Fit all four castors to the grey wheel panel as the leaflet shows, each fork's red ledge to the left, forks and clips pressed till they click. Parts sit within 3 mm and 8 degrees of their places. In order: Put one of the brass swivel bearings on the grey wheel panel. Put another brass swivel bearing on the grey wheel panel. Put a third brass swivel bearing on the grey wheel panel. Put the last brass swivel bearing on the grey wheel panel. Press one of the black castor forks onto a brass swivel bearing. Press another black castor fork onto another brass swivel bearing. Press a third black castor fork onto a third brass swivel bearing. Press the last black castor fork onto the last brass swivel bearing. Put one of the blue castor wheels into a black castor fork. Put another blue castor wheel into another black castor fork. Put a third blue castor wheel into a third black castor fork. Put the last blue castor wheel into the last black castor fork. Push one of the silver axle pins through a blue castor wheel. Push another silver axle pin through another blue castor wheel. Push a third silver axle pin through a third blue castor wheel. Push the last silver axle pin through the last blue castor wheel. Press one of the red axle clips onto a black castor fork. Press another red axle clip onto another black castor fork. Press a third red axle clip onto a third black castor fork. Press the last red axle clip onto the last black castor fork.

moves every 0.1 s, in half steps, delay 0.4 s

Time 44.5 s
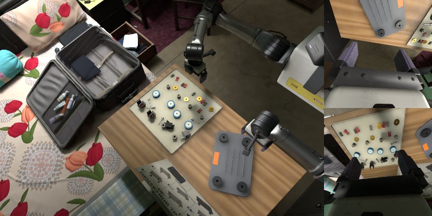C563 R507753415500600500566500425094e532725491 L564749325500600500434500575094e626714273

hold
R500496500 L500496500
R500486500e500486500 L500486500e500486500
R500474500e500472500 L500474500e500472500
R500462500e500462500 L500462500e500462500
R500452500e499458498 L500452500e500458500
R500448500e499454498 L500448500e501454502
R500454500e500458500 L500456500e501456502
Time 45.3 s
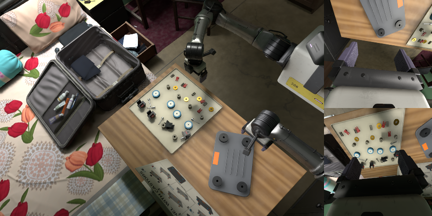C563 R507751415500600500566500425094e532724491 L564747325500600500434500575094e626713273

R500462500e500464500 L500464500e500462500
R500464500e500462500 L500462500e500462500
R500464500e500462500 L500462500e500464500
R500464500e500464500 L500464500e500464500
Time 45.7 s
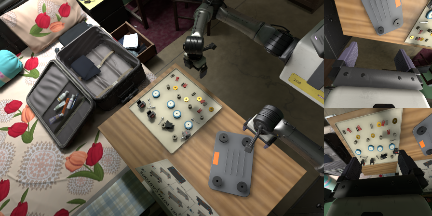C563 R507741415500600500566500425094e532715490 L564737325500600500434500575094e626703273

R500464500e500464500 L500464500e500464500
R500466500e500464500 L500466500e500464500
R500464500e500464500 L500464500e500464500
R500464500e500464500 L500464500e500464500
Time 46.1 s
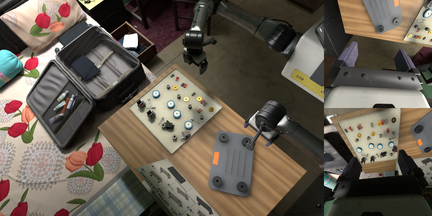C563 R507733415500600500566500425094e532707490 L564729325500600500434500575094e626695273

R500466500e500464500 L500466500e500464500
R500466500e500464500 L500466500e500464500
R500464500e500464500 L500464500e500464500
R500468500e500466500 L500468500e499468498
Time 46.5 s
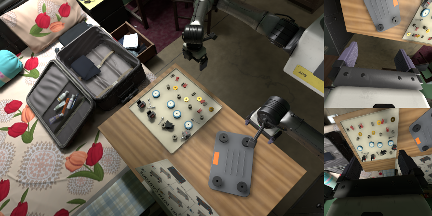C563 R507725415500600500566500425094e532699491 L564721325500600500434500575094e626687273

R500478500e501470502 L500478500e499474498
Le499486498
hold
hold
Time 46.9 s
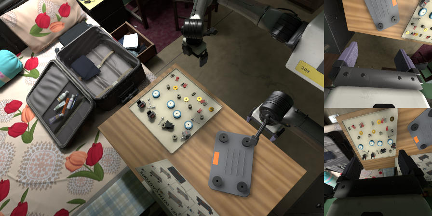C563 R507717415500600500566500425094e532691491 L564713325500600500434500575094e626679273

hold
hold
B502500500
B511500500
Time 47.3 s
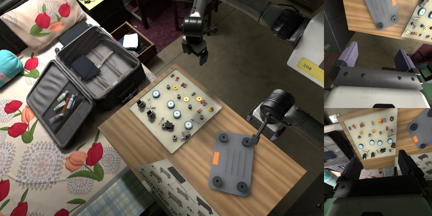C563 R507716415500600500566500425094e532687491 L564712325500600500434500575094e626676273

B524500500
B532500500
B529500500
B515500500
B503500508
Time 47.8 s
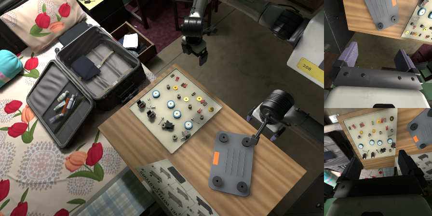C563 R506716415500600500566500425094e531687490 L563712324500600500434500575094e625676272

B498500523
B498500540
B499500554
B500500563
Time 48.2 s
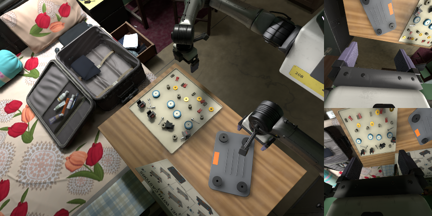C563 R497715406500600500566500425094e522687482 L553711316500600500434500575094e616676264

B501500566
B501500563
B500500556
B500500544
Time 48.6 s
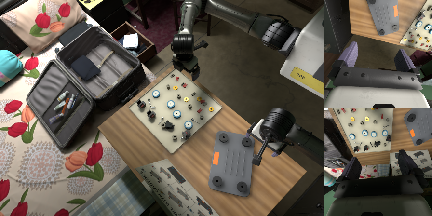C563 R496715391500600500574500432094e513687469 L562711308500600500426500568094e630676263

B500500528
B500500511
hold
hold
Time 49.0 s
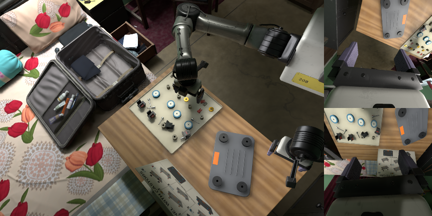C563 R499715361500600500586500449094e498687439 L580711293500600500414500551094e658676263

hold
hold
R503510505500498500500 L501500502
R509526513500496500460 L502500504
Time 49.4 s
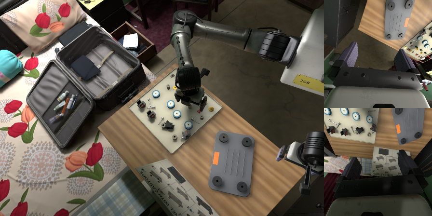C563 R499715357500600500588500452094e497687436 L584711291500600500412500548094e660676264

R520548526500490500460 L504500507
R527568536500484500460 L505500509
R532586544500478500460 L507500510
R535598552500474500464 L508500512
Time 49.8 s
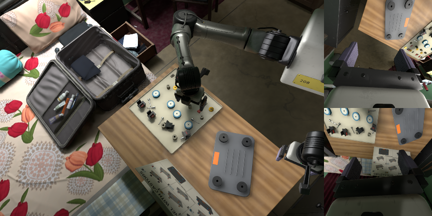C563 R500717358500600500588500453094e498689438 L584711291500600500412500548094e660676264

R540604556500468500500 L509500513
R540604556500464500500e537548560 L508500516
R539604554500462500500e540532561 L509500518
R537602555502462499500e539522554 L510500520
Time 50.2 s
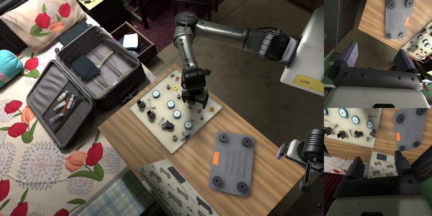C563 R505730364500600500593500463073e500698445 L584711293500600500412500548094e660676264

R538602553500462500500 L513500520
R538604553500460500500 L513500520
R534606550500462500500e515478521 L512498519
R533608546500464500500e493456499 L509498518
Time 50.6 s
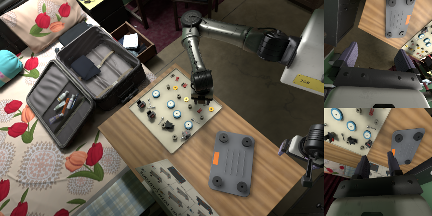C563 R513753376499600500599501488046e507709458 L586711296500600500412500548094e661675264

R528610542500466500500e474460471 L508500516
R526610538500470500500e458472449 L509500518
R521602528499476498500e455492438 L511500517
R514588520501482497500e463514440 L509498518
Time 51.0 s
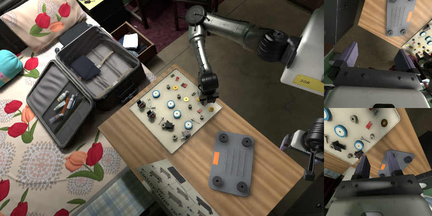C563 R522779389499600500598501520046e513706466 L589711301500600500412500548094e661674264

R507562510500490500500e475520455 L508498516
R505536504500494500500 L507500514
R501516502 L505500511
L505500509
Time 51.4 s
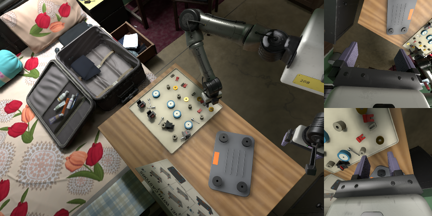C563 R527803396500600500591500541046e504704453 L591711305500600500412500548094e661674264

L504500507
hold
L501500502
hold
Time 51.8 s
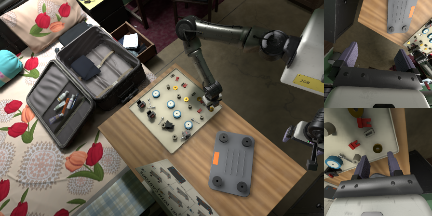C563 R528810397500600500590500544046e502706449 L593711308500600500412500548094e661673264

hold
R500504500
R500510500
R500518500
R500526500
